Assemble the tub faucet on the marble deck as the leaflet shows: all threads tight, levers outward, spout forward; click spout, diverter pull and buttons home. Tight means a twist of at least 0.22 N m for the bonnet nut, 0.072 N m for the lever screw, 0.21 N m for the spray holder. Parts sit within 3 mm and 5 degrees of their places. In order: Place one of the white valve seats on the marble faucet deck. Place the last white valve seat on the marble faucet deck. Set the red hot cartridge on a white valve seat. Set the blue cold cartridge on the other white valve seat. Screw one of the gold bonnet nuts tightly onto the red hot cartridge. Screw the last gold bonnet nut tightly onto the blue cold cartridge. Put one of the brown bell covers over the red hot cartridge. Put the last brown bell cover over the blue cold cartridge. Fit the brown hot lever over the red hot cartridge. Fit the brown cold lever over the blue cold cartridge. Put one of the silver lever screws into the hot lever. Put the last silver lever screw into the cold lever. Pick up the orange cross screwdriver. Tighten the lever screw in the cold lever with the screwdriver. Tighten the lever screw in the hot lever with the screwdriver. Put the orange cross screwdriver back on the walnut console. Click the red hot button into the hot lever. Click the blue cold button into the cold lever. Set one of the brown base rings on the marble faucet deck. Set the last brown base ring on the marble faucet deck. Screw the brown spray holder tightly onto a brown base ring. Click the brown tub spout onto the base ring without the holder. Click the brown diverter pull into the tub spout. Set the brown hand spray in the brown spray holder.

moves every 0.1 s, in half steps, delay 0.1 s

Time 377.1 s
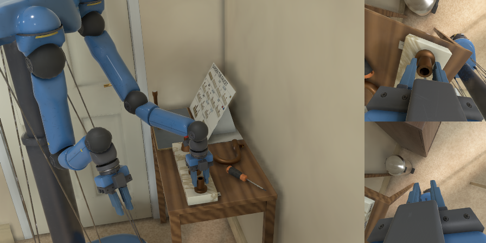C528 R445699481526593472427500432024e384688546 L504737562500600500410500457038e443670613

L500498500500382500500
L500500500500382500500
L500500500500384500500
L500500500500384500500
L500500500500384500500
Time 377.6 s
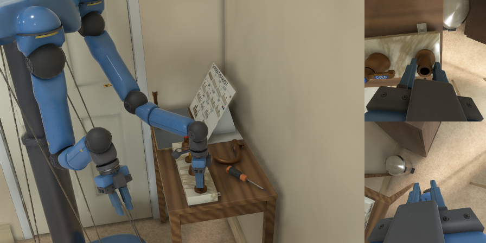C528 R445699481526593472427500432024e384688546 L504737562500600500499500400038e443670613

L500498500500384498500
L500498500500384498500
L498500500500384500500
L500500500498382500500
L500500500500382500500
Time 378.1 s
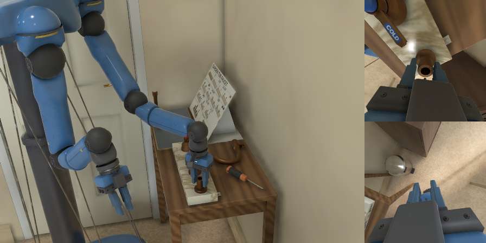C528 R445699481526593472427500432024e384688546 L503737562500600501589500455038e443670613

L500500502500384500500
L500498500500384500500
L500500500500392500484
L500500500500432500500
hold
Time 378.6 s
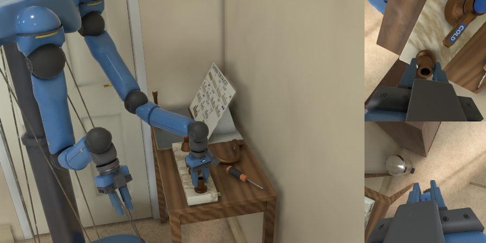C528 R445699481526593472427500432024e384688546 L504737562500600501584500554038e443670613

hold
hold
L498498500500500500500
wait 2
L498498500500550500500
L498500500500600500500
L498500500500616500500
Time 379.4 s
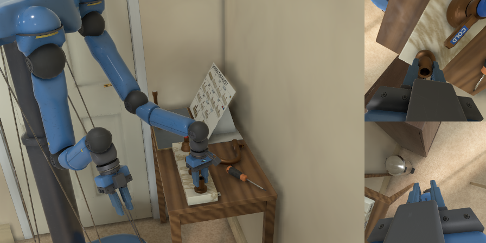C528 R445699481526593472427500432024e384688546 L504737562500600501589500545030e443670613

L498500500500616500500
L498500500500618500500
L498500500500618500500
L498500500500618500500
L496500499500616500500
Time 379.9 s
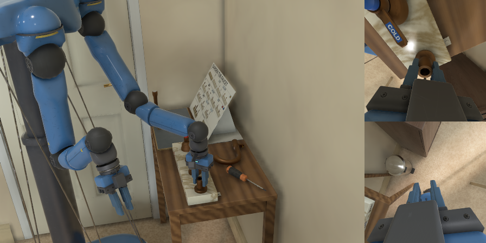C528 R445699481526593472427500432024e384688546 L504737562500600501580500440030e443670613

L496500499500616500500
L496500499500618500500
L498500500500618500500
L498498500500618500500
L498498500500616500500
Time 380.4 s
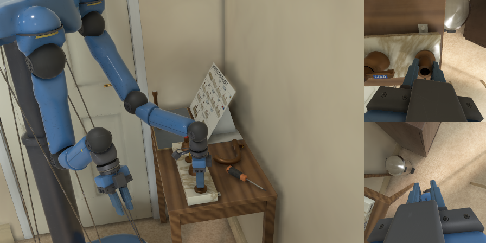C528 R445699481526593472427500432024e384688546 L504737562501600500481500402030e443670614

L498498500500616500500
L498498500500618500500
L498498500500618500500
L498498500500616500500
L498498500500616500500
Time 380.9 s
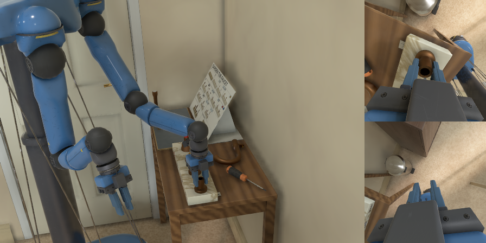C528 R445699481526593472427500432024e384688546 L504737562500600499403500474030e443670614

L498498500500618500500
L498498500500618500500
L498498500500616500500
L498498500500616500500
L498498500500618500500
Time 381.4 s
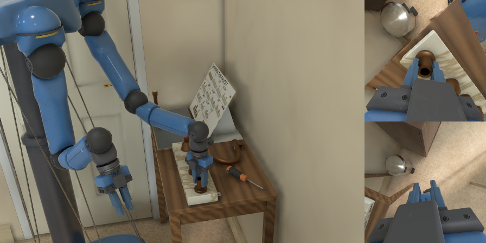C528 R445699481526593472427500432024e384688546 L504737562499600500434500575030e443670613

L498498500500618500500
L498498500500616500500
L498498500500608500500
L498498500500568500500
L498498500500524500500
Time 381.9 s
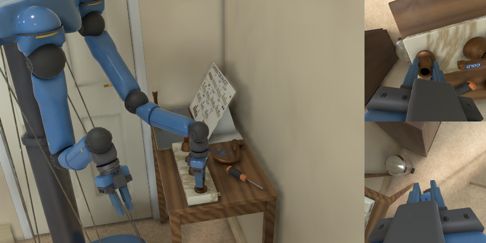C528 R445699481526593472427500432024e384688546 L504737562499600500536500593030e443670613

hold
hold
L498498500500500500510
L498498500500500500508
hold
hold
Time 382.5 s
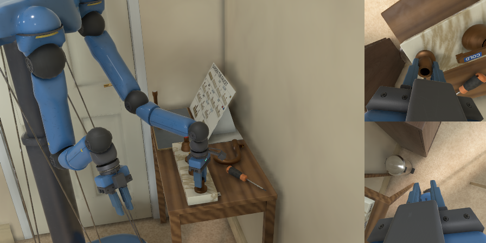C528 R445699481526593472427500432024e384688546 L504737562499600500546500589036e443670613

L500500500500490500500
L500500500500448500500
L500498500500406500500
L500498500500388500500
L500500502500384500500
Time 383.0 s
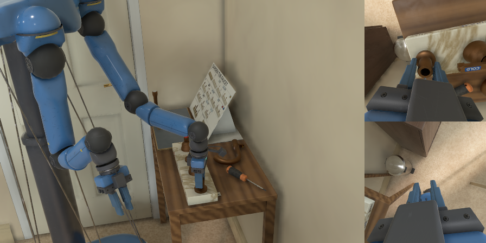C528 R445699481526593472427500432024e384688546 L503737562499600500510500599038e443670613

L500500502500382500500
L500500500500382500500
L500500500500384500500
L500500500502384500500
L500498500500384500500
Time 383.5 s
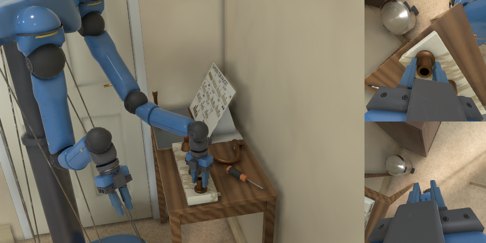C528 R445699481526593472427500432024e384688546 L503737562500600499415500553038e443670614

L500498500500384500500
L500500500500382500500
L500500500500382500500
L498500500500384500500
L500500500500384500500
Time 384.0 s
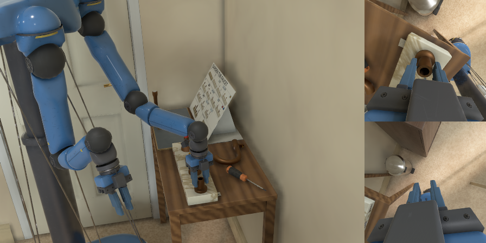C528 R445699481526593472427500432024e384688546 L504737562500600500415500447038e443670614

L500498500500384500500
L500498500500384500500
L500500500500382500500
L500500500500382500500
L500500500500384500500
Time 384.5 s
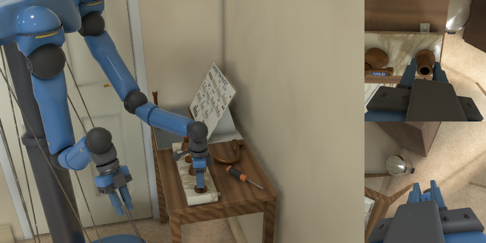C528 R445699481526593472427500432024e384688546 L504737562500600500510500401038e443670613

L500500500500384500500
L500498500500384500500
L498498500500382500500
L498500500500382498500
L500500500500384498500
